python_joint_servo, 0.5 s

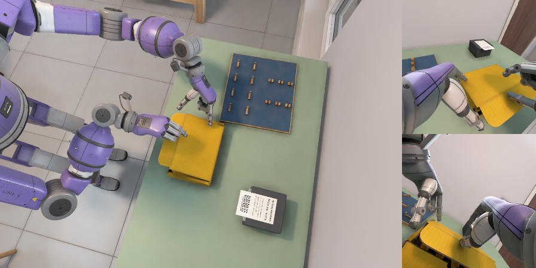R joints 60 12 -61 109 -37 -81 66, 565 19 135, 66 -5 -75, 74 -7 66, 23, tips 16 18 126, 15 69 125, 6 44 75, -10 40 66. L joints 74 31 -36 75 76 -68 18, 600 106 98, -28 -55 -78, -95 29 14, 71, tips 15 12 123, 15 -104 124, 6 -44 74, -10 -40 66. Torso joints 419. Base. Camera 698 -223 912, -8 31 -95, 99 17 -3
right.servo_j([1.041, 0.211, -1.062, 1.895, -0.646, -1.406, 1.153])
right.gripper.move(0.023)
right.move_thumb(0.016, 0.018, 0.126)
right.move_index(0.015, 0.069, 0.125)
right.move_middle(0.006, 0.044, 0.075)
right.move_ring(-0.010, 0.040, 0.066)
left.servo_j([1.289, 0.543, -0.623, 1.318, 1.324, -1.192, 0.307])
left.gripper.move(0.071)
left.move_thumb(0.015, 0.012, 0.123)
left.move_index(0.015, -0.104, 0.124)
left.move_middle(0.006, -0.044, 0.074)
left.move_ring(-0.010, -0.040, 0.066)
torso.move(0.419)
base.move(0.000, 0.000, 0.000)

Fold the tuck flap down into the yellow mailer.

right.servo_j([1.008, 0.207, -1.104, 2.064, -0.690, -1.549, 1.080])
right.gripper.move(0.018)
right.move_thumb(0.015, 0.023, 0.125)
left.servo_j([1.301, 0.535, -0.625, 1.297, 1.325, -1.193, 0.299])
left.move_index(0.015, -0.106, 0.124)
